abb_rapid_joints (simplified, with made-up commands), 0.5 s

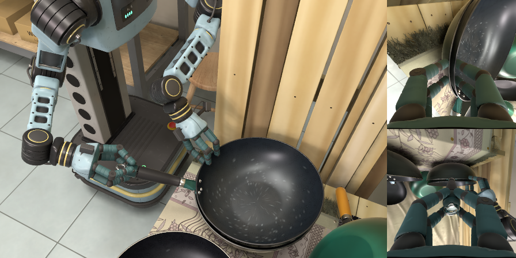R joints -37 -12 57 129 93 -76 -167, 298 -370 151, 88 35 -32, -37 93 1, 5, tips 20 -10 130, 19 11 131, -19 10 130, -19 -10 130. L joints 66 -19 -102 70 -152 77 86, 448 -207 99, 64 -12 -76, 72 -24 65, 4, tips 19 9 130, 19 -12 131, -19 -11 131, -19 10 130. Torso joints 451. Camera 659 -741 860, -29 60 -75, 90 44 0
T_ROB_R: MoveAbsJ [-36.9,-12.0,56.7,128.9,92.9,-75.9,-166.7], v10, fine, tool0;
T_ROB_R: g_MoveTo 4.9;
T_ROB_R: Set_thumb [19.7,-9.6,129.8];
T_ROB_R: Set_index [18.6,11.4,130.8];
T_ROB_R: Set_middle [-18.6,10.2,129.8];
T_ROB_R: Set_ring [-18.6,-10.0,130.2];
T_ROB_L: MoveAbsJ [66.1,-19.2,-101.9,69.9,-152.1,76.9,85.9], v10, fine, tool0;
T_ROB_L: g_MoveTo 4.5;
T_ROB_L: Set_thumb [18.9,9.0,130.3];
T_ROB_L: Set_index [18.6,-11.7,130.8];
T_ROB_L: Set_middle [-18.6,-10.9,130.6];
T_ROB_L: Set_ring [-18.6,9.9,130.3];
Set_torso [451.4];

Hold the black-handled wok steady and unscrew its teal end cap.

T_ROB_R: MoveAbsJ [-36.9,-12.2,56.7,128.8,93.2,-75.8,-164.0], v10, fine, tool0;
T_ROB_R: g_MoveTo 22.6;
T_ROB_R: Set_thumb [18.3,-20.8,131.2];
T_ROB_R: Set_index [18.6,20.8,130.7];
T_ROB_R: Set_middle [-18.6,21.0,130.7];
T_ROB_R: Set_ring [-18.6,-20.7,131.2];
T_ROB_L: MoveAbsJ [66.2,-19.1,-102.0,70.3,-152.5,77.1,86.2], v10, fine, tool0;
T_ROB_L: g_MoveTo 0.0;
T_ROB_L: Set_thumb [19.2,-2.1,125.2];
T_ROB_L: Set_index [17.6,9.0,120.1];
T_ROB_L: Set_middle [-19.6,8.2,121.5];
T_ROB_L: Set_ring [-19.6,-13.2,116.3];
